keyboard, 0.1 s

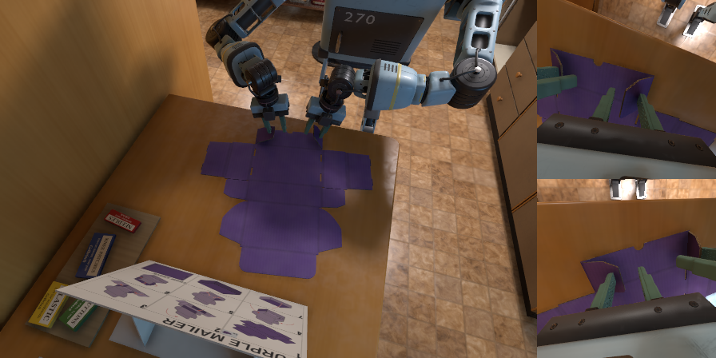R 32 735 715, 23 97 -3, 97 -23 -11, 40. L 155 735 699, -23 97 3, 96 23 -12, 40. Base. Camera 1544, 1 82 57, 100 -1 0

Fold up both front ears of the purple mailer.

R> d3 f6 s1 x1 L> a3 f7
